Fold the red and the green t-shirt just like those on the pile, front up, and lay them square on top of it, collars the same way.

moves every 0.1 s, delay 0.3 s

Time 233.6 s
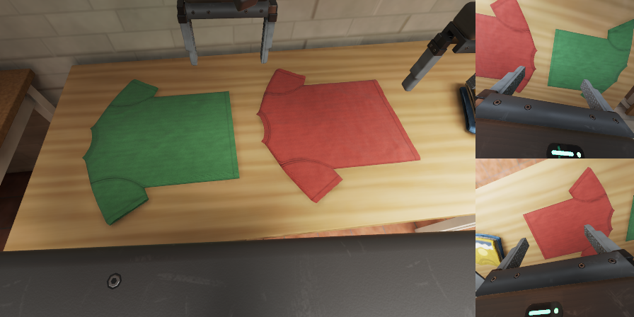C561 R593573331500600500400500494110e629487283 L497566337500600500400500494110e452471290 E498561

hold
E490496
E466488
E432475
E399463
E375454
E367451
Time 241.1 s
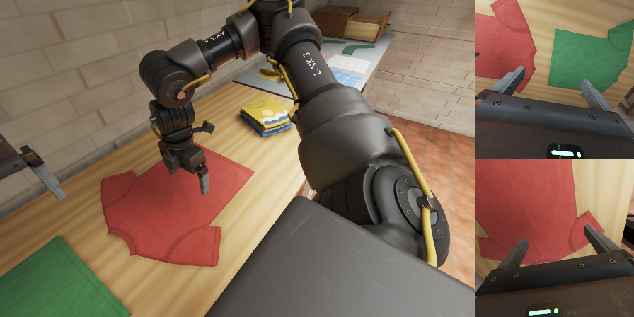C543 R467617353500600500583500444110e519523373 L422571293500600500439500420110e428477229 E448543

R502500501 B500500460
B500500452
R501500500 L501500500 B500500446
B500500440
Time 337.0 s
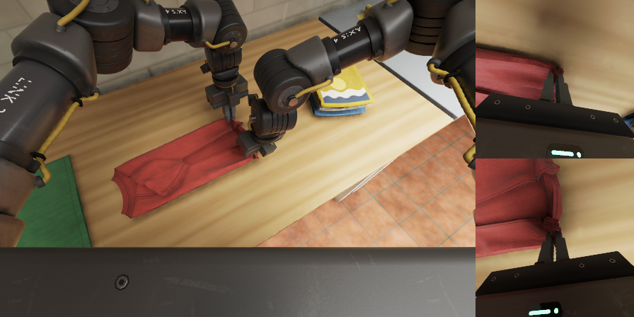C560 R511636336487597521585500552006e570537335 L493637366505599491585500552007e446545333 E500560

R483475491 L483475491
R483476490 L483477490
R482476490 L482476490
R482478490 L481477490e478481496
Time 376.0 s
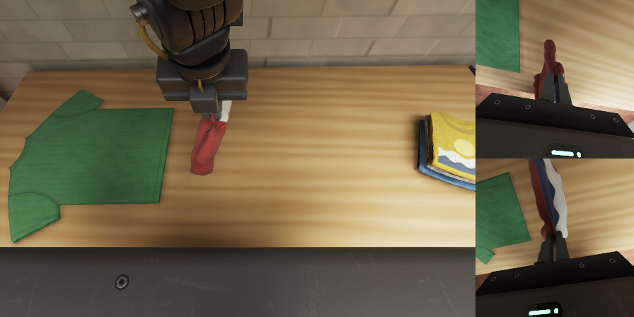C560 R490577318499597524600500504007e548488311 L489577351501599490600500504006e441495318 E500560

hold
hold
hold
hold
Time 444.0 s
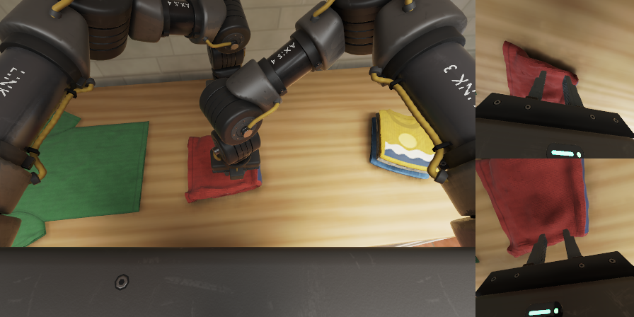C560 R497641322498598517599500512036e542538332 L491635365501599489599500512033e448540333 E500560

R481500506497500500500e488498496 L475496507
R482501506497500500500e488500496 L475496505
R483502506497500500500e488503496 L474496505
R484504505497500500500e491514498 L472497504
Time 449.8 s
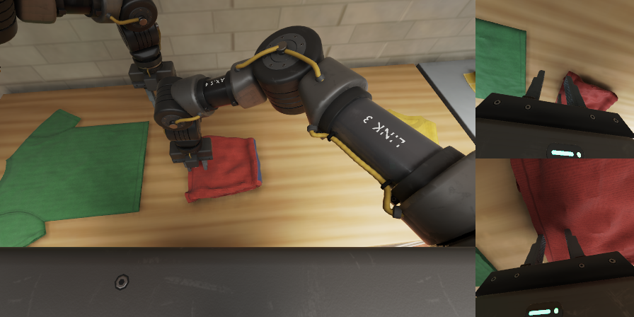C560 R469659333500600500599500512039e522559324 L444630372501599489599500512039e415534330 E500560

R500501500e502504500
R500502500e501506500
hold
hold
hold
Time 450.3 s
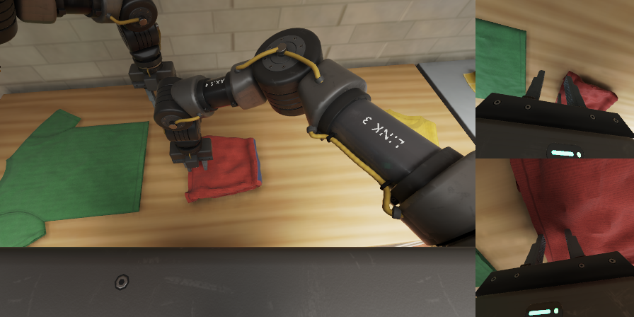C560 R470659333500600500599500512039e522561324 L444630372501599489599500512039e415534330 E500560

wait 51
R500502500500500500495
R501502500
R502502500
R503502500
R503502501500500501495
R504502501
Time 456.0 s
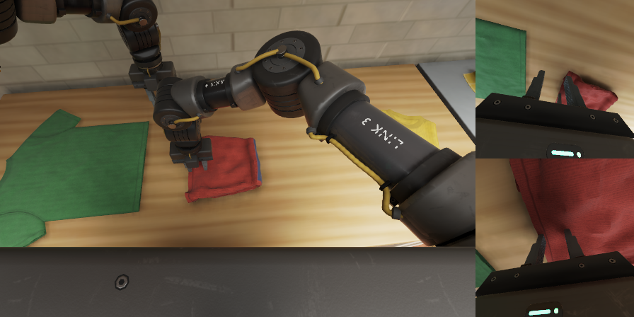C560 R470659333500600500599499513034e522561324 L444630372501599489599500512039e415534330 E500560

R504502501500500500495
R504502501
R504502501500500500495
R504502501
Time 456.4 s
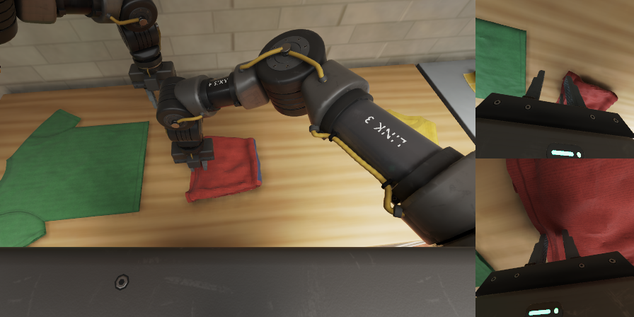C560 R471659333500600501599500513024e524561325 L444630372501599489599500512039e415534330 E500560

R504502501500500500495
R504502500
R504502500499500500495
R504502500
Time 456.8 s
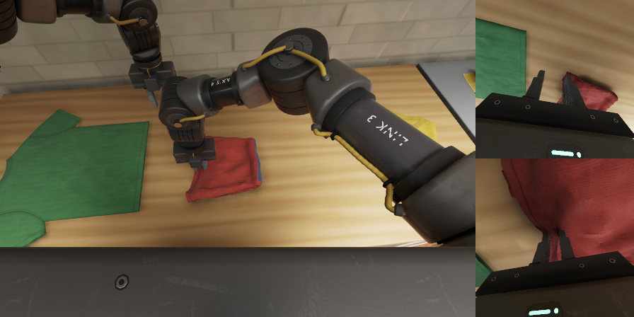C560 R472659333500600501599500513014e525561325 L444630372501599489599500512039e415534330 E500560

R503502501500501500497
hold
R502502501500500500503
hold
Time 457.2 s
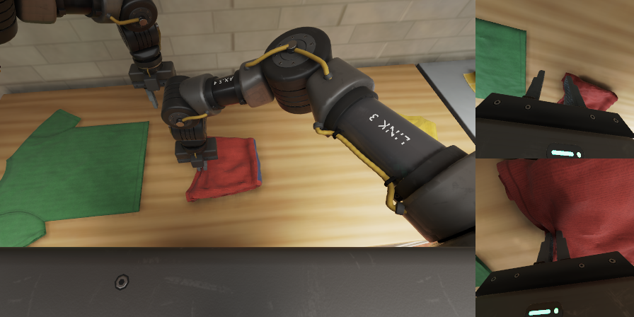C560 R473659333500600500599500513004e526560326 L444630372501599489599500512039e415534330 E500560

R501502500500500500497
R501502500
hold
hold
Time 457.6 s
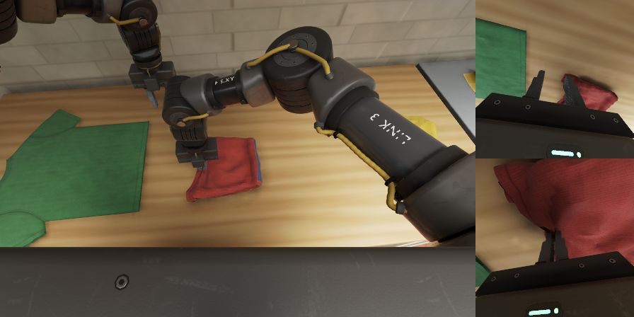C560 R473659333500600500599500513005e526560326 L444630372501599489599500512039e415534330 E500560

hold
hold
R501502500500500500504
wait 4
R501500501
R502498501
R503494501
R503490500
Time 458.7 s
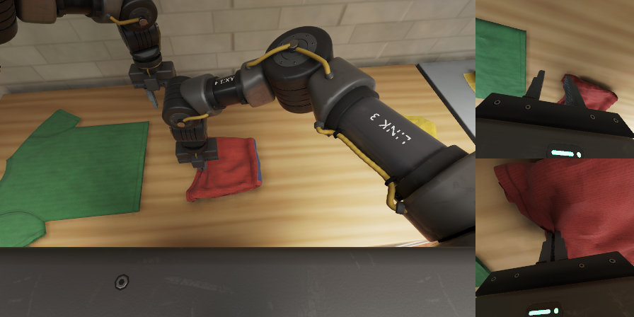C560 R473659333500600501599500513004e526560326 L444630372501599489599500512039e415534330 E500560

R504485500
R505482500
R507478501
R509476501
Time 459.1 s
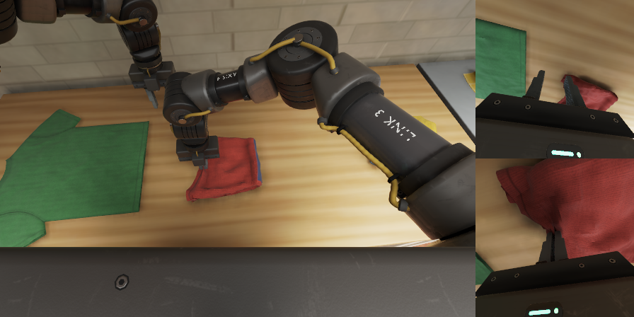C560 R475655333500600501599500513004e528558327 L444630372501599489599500512039e415534330 E500560

R512473501
R515472501
R518472502
R521472502499500499500
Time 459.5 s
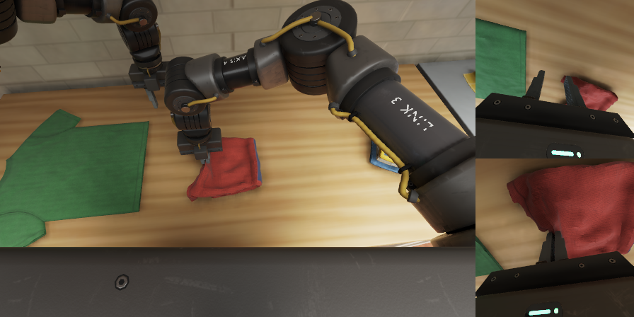C560 R478646334500600501599500513004e533551330 L444630372501599489599500512039e415534330 E500560

R525472502499500498500e517469503
R528473503500500497500e519465502
R532474504500500497500e524469502
R535476503500500497500e528475502
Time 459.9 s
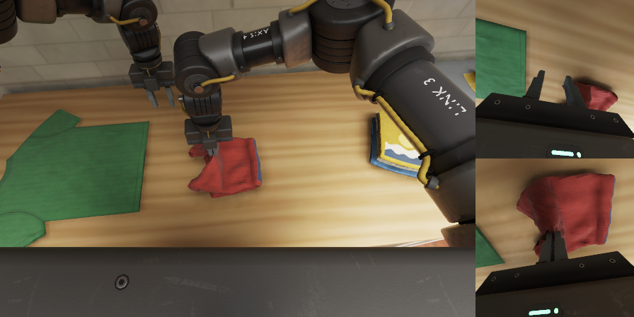C560 R486635335501600500599499513004e541541332 L444630372501599489599500512039e415534330 E500560

R536480503e527472500 L501500500
R537485504500501497500e526475499
R537490504500501497500e525482499
R536496503500500496500
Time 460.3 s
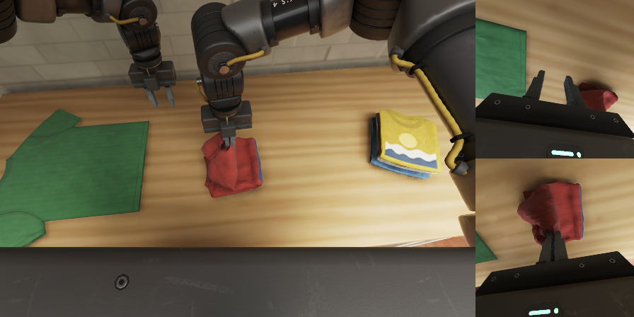C560 R499625336504600501599496513004e551529333 L444630372501599489599500512039e415534330 E500560

R536501504500499496500
R538506504500500495500
R539509504501500495500
R540511504501500495500
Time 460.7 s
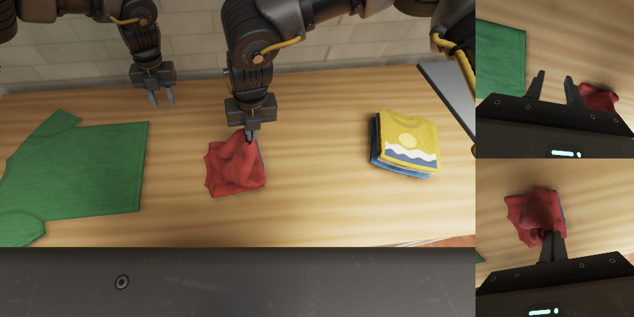C560 R514622338509600501599491513004e561524333 L444630372501599489599500512039e415534330 E500560

R539513504501500495500
R538515504500500495500
R535515504500500495500e516507501
R532517503500500495500e513507501
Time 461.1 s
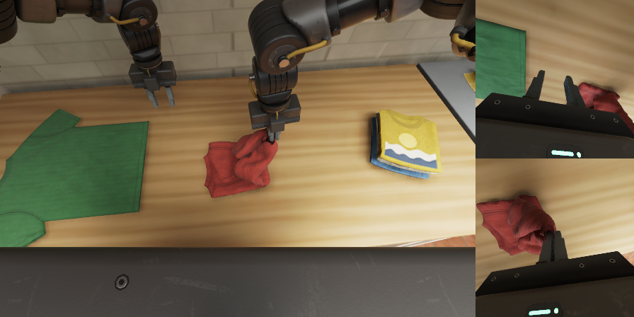C560 R530627340516599502598484512004e570526334 L444630372501599489599500512039e415534330 E500560

R529519503501500495500e509509501
R527522502501500495500
R524523503501500494500
R522526503501500494500e504524504
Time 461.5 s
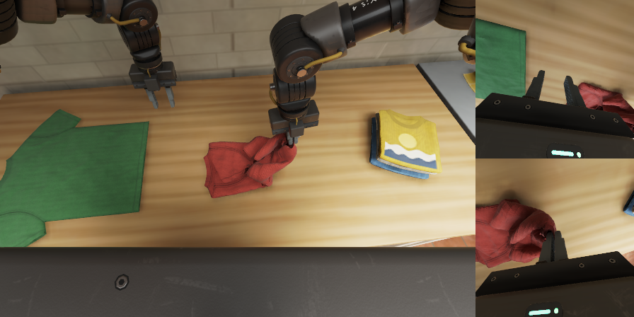C560 R543634342522598502597478512004e576530334 L444630372501599489599500512039e415534330 E500560

R518526502501500495500
R516525501501500496500
R513523501501500497500
R510520501501500497500
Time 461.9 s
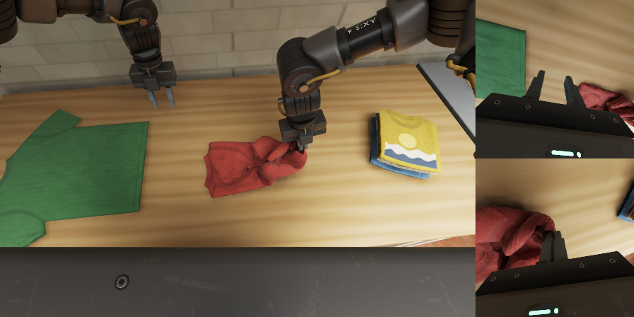C560 R552645343529596503595471512004e578539335 L444631372501599489599500513039e415534330 E500560

R507515501
R505513500500500498500
R504508501
R502506500500500499500
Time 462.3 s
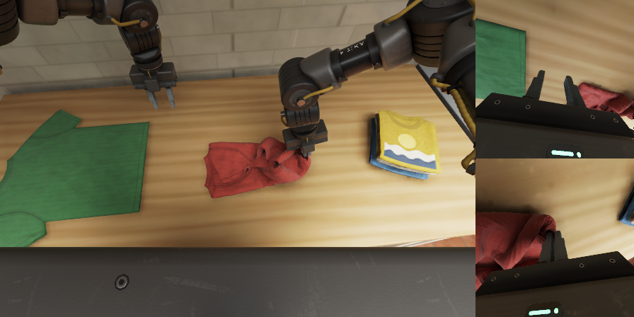C560 R556653344533594504594467512004e577546336 L444631372501599489599500512039e415534330 E500560

R501502500
hold
hold
hold
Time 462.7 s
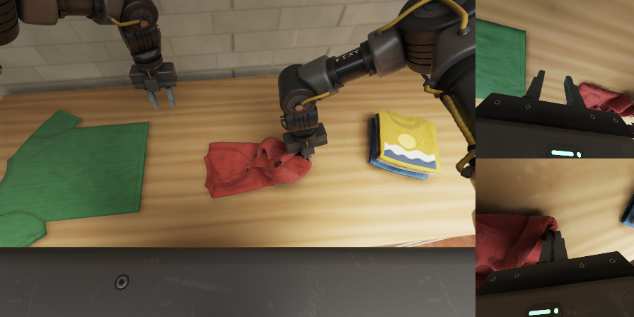C560 R557656344534594504593466512004e577548336 L444631372501599489599500512039e415534330 E500560

R500500500
L500500499
L501500498
L503501496
L505502493
L507503489500500500497
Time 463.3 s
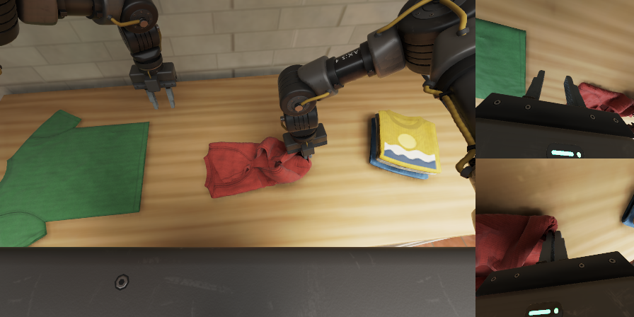C560 R557656344534594504593466512004e577548336 L444631371501599489599500512039e415534330 E500560

L509504487
L512506484500500500497
L514508481
L516509478500500500497
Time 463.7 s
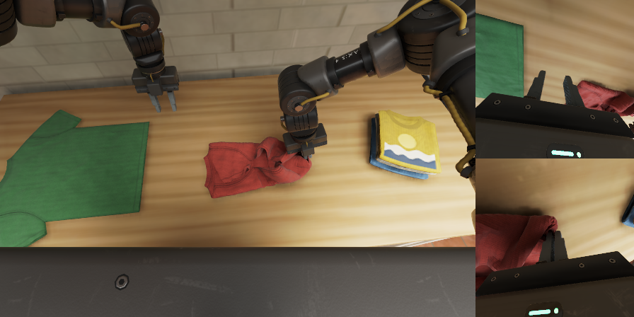C560 R557656344534594504593466512004e577548336 L447632368501599489599500512036e414534330 E500560

L517509477
L518510476500500500497e501502500
L519510476e504504501
L519511476500500500497e505508502
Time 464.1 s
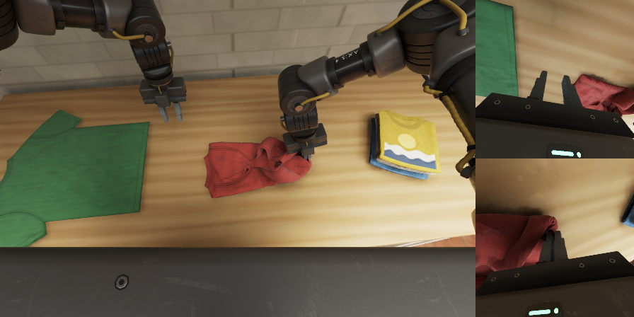C560 R557656344534594504593466512004e577548336 L453635359501599490599500512031e413536330 E500560

L519511477e506509503
L519513476500500499496e506509502
L521513475501500500500
L522514473502500500497
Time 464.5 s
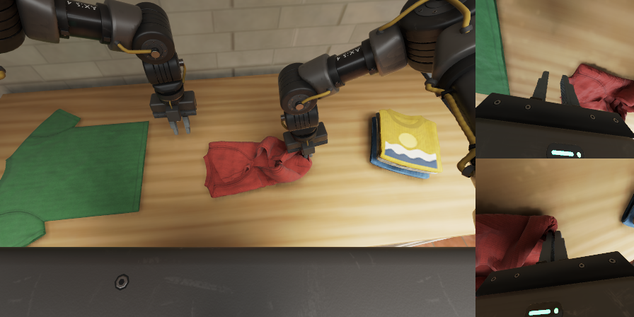C560 R557655344534594504593466512004e577548336 L461639350501599490599500513025e415539331 E500560

L524512474503500500500
L523515474502500500496
L522515476502500500500
L518516480502500500497
